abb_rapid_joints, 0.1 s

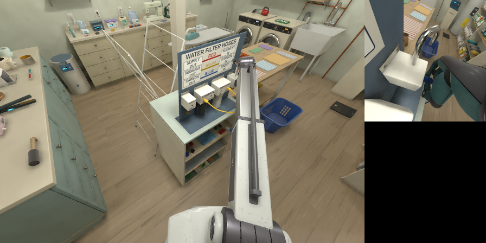R joints 14 97 296 -12 -71 56, 889 -219 1095, 14 29 -95, 45 -87 -20, 0, tips 11 38 103, 19 63 104, 7 33 70, -8 29 64, -17 31 57. Torso joints 704. Base. Head 0 49. Camera 33 168 1682, 66 0 -75, 0 -100 0
MoveAbsJ [13.9,97.4,295.5,-11.6,-70.8,56.4], vmax, fine, tool0;
g_MoveTo 0.0;
Set_thumb [10.7,38.4,103.4];
Set_index [18.8,63.2,104.4];
Set_middle [7.0,32.6,69.8];
Set_ring [-7.5,29.0,63.6];
Set_little [-17.4,30.9,56.5];
Set_torso [704.4];
Set_base [0.0,0.0,0.0];
Set_head [0.0,48.7];

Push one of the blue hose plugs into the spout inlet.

MoveAbsJ [13.7,97.4,294.7,-11.7,-70.5,56.1], vmax, fine, tool0;
Set_thumb [10.2,37.9,102.8];
Set_index [19.1,61.3,103.0];
Set_middle [6.9,32.9,69.3];
Set_ring [-7.8,28.8,62.3];
Set_little [-17.0,30.9,57.3];
Set_base [-0.1,-0.1,0.0];
Set_head [0.0,48.6];
